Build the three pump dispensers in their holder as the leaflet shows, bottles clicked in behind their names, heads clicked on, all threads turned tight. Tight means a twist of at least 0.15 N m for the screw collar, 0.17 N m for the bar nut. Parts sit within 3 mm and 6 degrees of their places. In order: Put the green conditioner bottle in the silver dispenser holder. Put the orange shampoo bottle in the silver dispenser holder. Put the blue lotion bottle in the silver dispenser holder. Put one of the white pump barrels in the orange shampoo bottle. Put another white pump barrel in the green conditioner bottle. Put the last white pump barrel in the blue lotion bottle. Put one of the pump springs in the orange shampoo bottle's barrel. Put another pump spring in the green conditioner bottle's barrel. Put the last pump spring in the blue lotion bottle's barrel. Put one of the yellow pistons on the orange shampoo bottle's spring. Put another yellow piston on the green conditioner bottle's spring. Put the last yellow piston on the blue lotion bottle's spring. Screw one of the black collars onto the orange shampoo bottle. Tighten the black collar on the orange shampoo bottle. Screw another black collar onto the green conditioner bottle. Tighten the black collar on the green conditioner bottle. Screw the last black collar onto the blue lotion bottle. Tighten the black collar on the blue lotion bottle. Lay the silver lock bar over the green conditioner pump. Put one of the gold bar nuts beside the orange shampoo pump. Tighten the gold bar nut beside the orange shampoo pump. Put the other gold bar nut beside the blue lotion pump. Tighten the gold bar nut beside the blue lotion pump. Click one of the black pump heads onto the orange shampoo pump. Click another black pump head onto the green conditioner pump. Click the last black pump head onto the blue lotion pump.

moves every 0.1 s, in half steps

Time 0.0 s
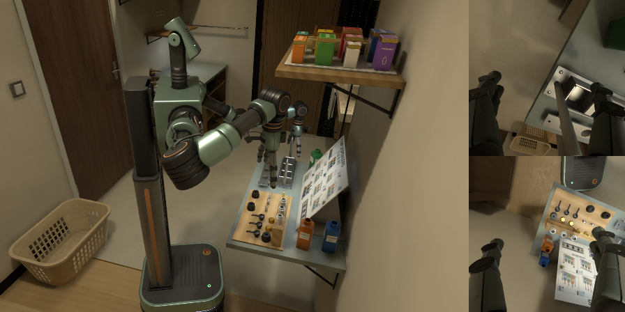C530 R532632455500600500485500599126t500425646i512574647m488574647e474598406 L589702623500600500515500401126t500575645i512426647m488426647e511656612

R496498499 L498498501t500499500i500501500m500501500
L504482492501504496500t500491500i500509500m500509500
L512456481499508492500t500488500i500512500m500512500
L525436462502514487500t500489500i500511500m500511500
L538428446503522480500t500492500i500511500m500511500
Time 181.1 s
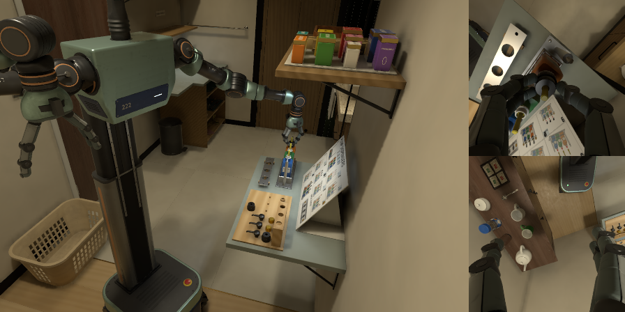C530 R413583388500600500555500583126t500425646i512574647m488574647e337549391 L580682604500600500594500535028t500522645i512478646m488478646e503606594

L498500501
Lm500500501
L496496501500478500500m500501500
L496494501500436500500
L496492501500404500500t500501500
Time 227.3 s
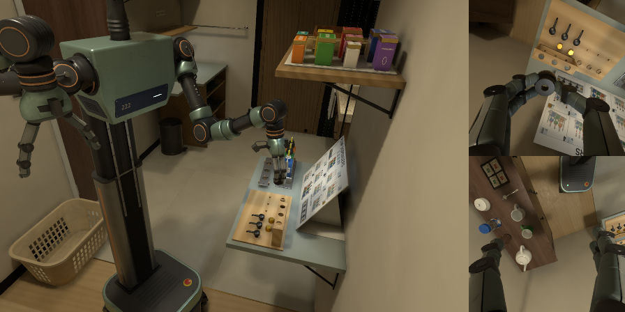C530 R413583388500600500555500583126t500425646i512574647m488574647e337549391 L545648475515598488486514598021t500518645i512481647m488480646e477629520

L536500566489416506500
L535512575488410508500
L530516580486408509500
L527516584487404507500
L523514583487406507500
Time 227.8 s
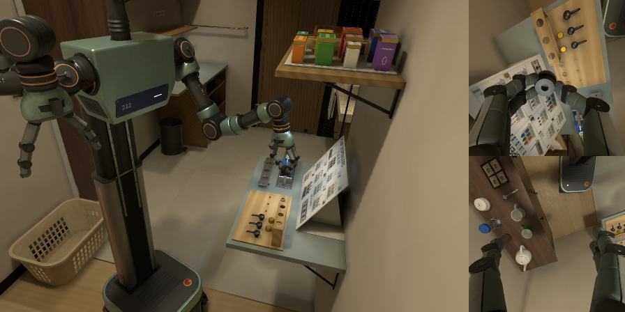C530 R413583388500600500555500583126t500425646i512574647m488574647e337549390 L552651492517598490424520562021t500518645i512481647m488480646e484632537

L520514582488406508500
L518514576491412512500
L518514574494416513500
L517514579493412511500t500486495i500513496
L515514578495412510500t500487495i500512496m500512496
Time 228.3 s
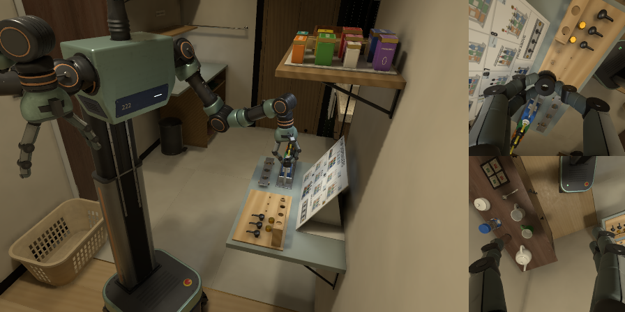C530 R413583388500600500555500583126t500425646i512574647m488574647e337549390 L557655512514599496402513486021t500518645i512481647m488480646e490631556

L514512576496414512500t500489496i500511496m500511496
L513512574499418515500
L513512574502418516500i500510497m500510497
L513512572501418515500i500511496m500511496
L513514574501414510500
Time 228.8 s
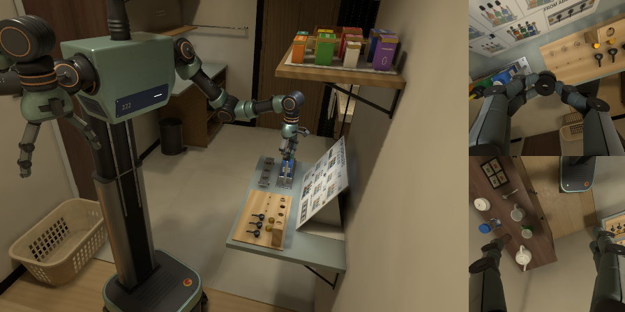C530 R413583388500600500555500583126t500425646i512574647m488574647e337549390 L561659533501600502444502417021t500518645i512481647m488480646e496626571

L513514580502410506500t500488495
L512514587503404501500t500487495i500512496m500512496
L512514589503402497500t500485494i500513495m500513495
L512516587503402497500t500484494i500514495m500514495
L513516585501404497500
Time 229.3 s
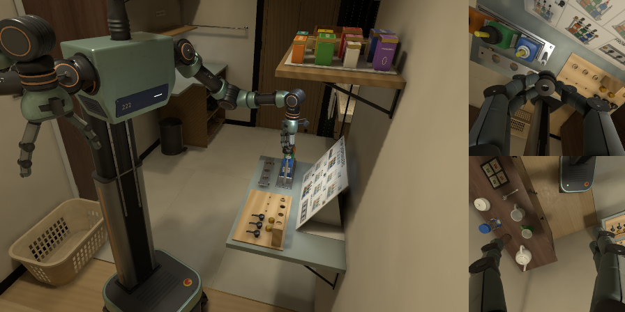C530 R413583388500600500555500583126t500425646i512574647m488574647e337549390 L565664555498600503526504403021t500518645i512481646m488481646e496618588

L513514578501410497500
L508510559501432497500
L504504528501466497500
L499500509
hold
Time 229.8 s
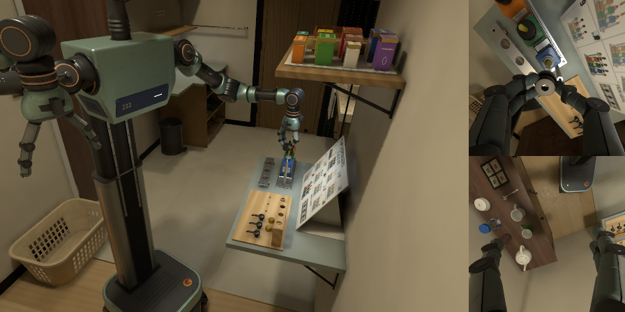C530 R413583388500600500555500583126t500425646i512574647m488574647e337549391 L567666565498600503562503421021t500518645i512481646m488480646e495613596

L497496499
hold
hold
L496498499
hold
hold
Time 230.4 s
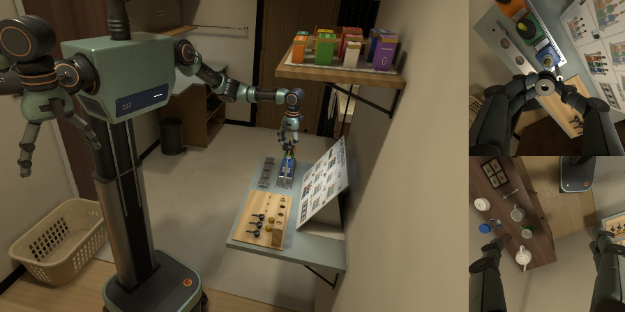C530 R413583388500600500555500583126t500425646i512574647m488574647e337549391 L566666565498600503562504421021t500518645i512481646m488480646e495613597

hold
L512504511497500499500
L524510519495500498500
L521510518495500498500
L510506509
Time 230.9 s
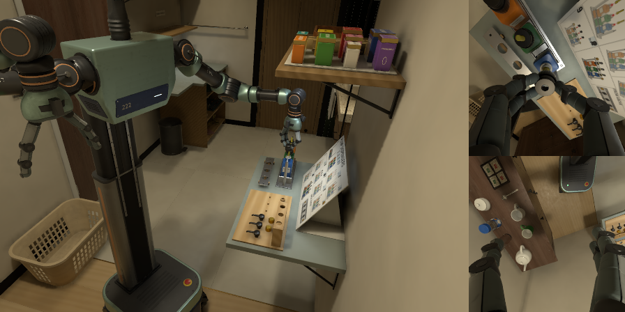C530 R413583388500600500555500583126t500425646i512574647m488574647e337549391 L570668568499600500561501421021t500518645i512481646m488480646e496612596

L504504505499500498500t500490497i500510497m500510496
L501508504499500498500
L499520504
L501530502t500489496
L501532502
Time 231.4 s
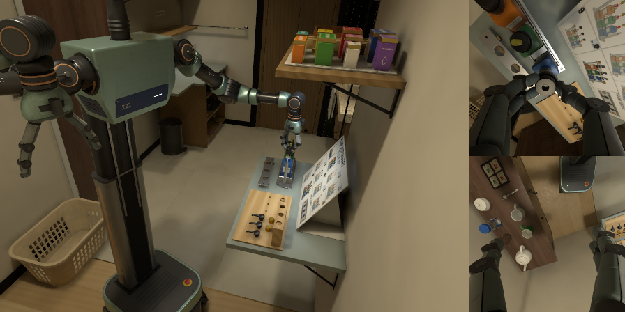C530 R413583388500600500555500583126t500425646i512574647m488574647e337549391 L571672568500600500561500421021t500519646i512481646m488481646e496614595

L499530503
L499526503
L496524501
L496524501
L497522503500506500500
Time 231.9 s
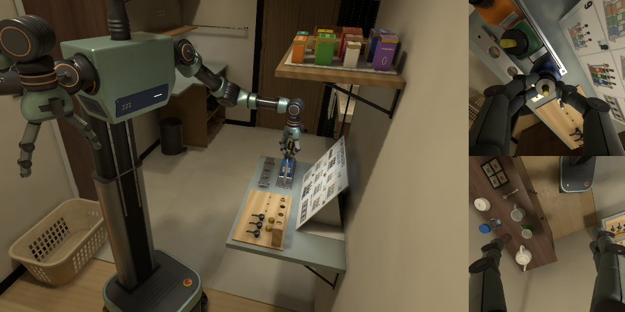C530 R413583388500600500555500583126t500425646i512574647m488574647e337549391 L571680569500600500561500421021t500519646i512481646m488481646e495617592

L498512501500542500500t500488496
L498504501499582498500i500509497
L498504501499604498500t500487495i500510496m500511496
L498504501500610500500t500485494i500512496m500512496
L498504501500608500500t500483493i500513495m500514495
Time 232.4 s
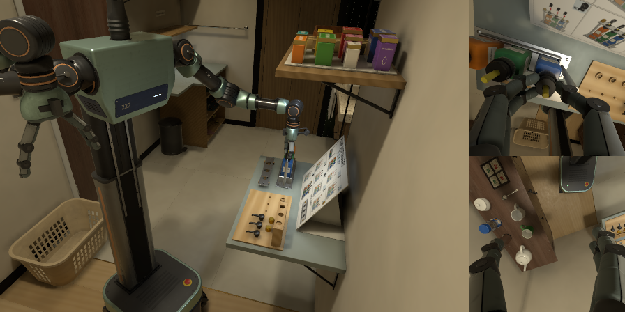C530 R413583388500600500555500583126t500425646i512574647m488574647e337549391 L571681569500600501488501401021t500519645i512481646m488481646e495617592

L498504501498610501500i500513496
L498504501498606501500
L499504503500610500500
L499504503500608500500
L499504503498608501500
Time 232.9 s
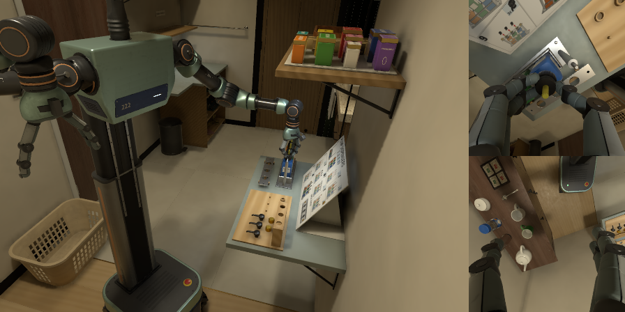C530 R413583388500600500555500583126t500425646i512574647m488574647e337549391 L570681569501600501412501452021t500519645i512481646m488481646e494617592

L499504503499608503500
L499504503500612500500
L499504503500612500500
L499504503501608502500
L499504503501608502500
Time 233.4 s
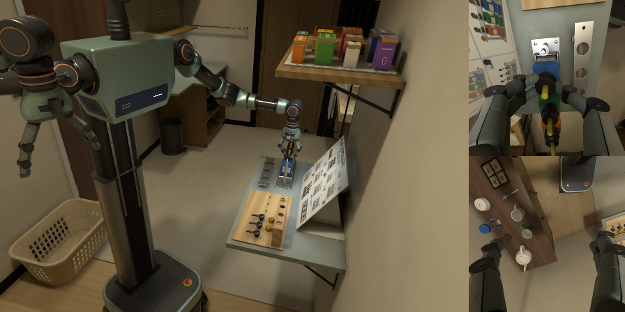C530 R413583388500600500555500583126t500425646i512574647m488574647e337549391 L570681569501600500407501538021t500519645i512481646m488481646e494617593

L499504503501608502500
L497504503501608502500
L497504503500610500500
L499504503500608500500
L499504503501610502500
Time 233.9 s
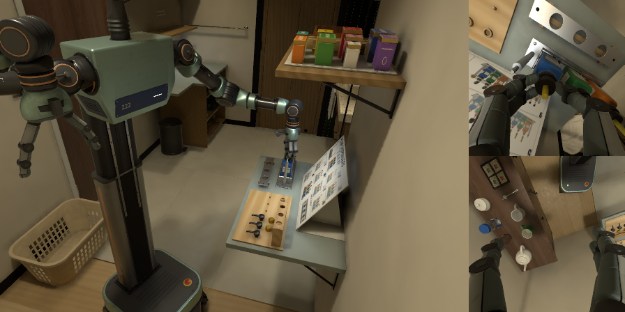C530 R413583388500600500555500583126t500425646i512574647m488574647e337549391 L571681569501600499487501599021t500519645i512481646m488481646e494617593

L501504502503610501500
L501504502502608499500
L501504502500608500500
L498504501500610500500
L500504500502608499500
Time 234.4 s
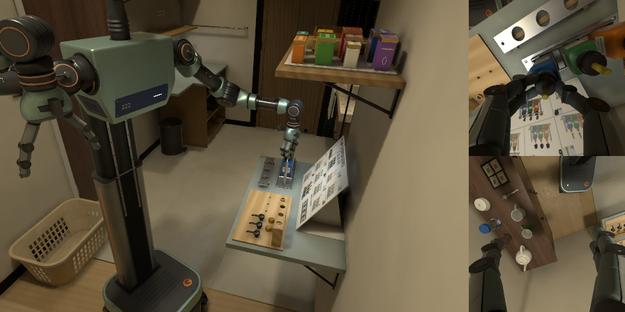C530 R413583388500600500555500583126t500425646i512574647m488574647e337549391 L571681569500600499575500567021t500519645i512481646m488481646e495617592

L500504500502608499500
L498504501500608500500
L498504501500602500500
L498504501499566498500
L499504498499526498500
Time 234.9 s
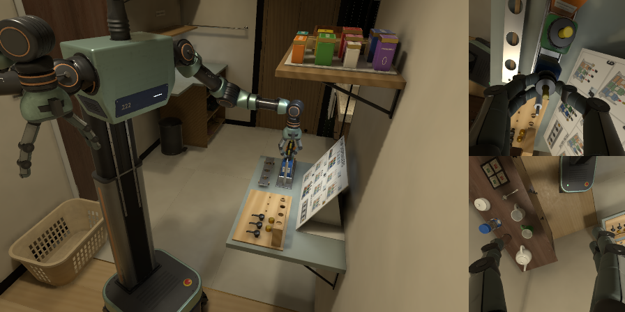C530 R413583388500600500555500583126t500425646i512574647m488574647e337549391 L571681569500600500600500496021t500519645i512481646m488481646e495617591

L498504501
hold
Lt500488496i500510497m500510497
Lt500496499i500503499m500504499
Lt500501500i500499500m500499500
Lt500502500i500498500m500498500
Lt500503500i500496500m500496500
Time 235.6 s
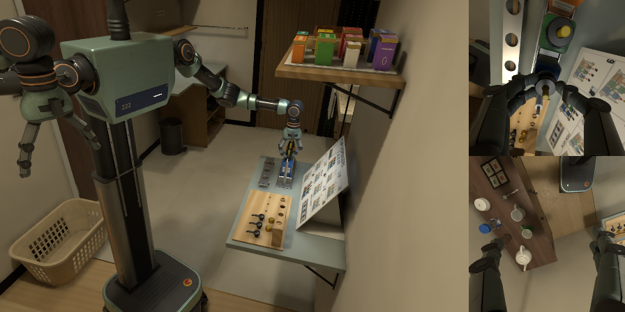C530 R413583388500600500555500583126t500425646i512574647m488574647e337549391 L571682569500600500600500495024t500521646i512480646m488480646e495617592

Lt500503500i500496500m500496500
Lt500503499i500496500m500496500
hold
L498498501500492500500t500501500m500499500
L498496501500454500500t500502500m500501500
